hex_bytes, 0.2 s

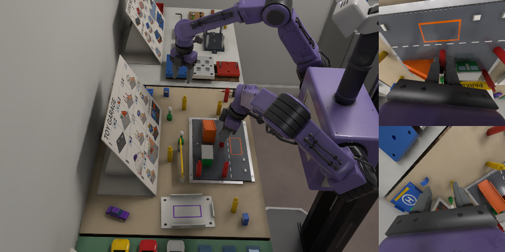R 25 935 1247, 0 100 0, 87 0 -49, 52. L 178 997 986, -25 96 7, -26 0 -97, 17. Base. Camera 1058, 4 69 72, 100 -6 0

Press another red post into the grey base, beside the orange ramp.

80080080080080080072581A80583E800800800FFF800800800
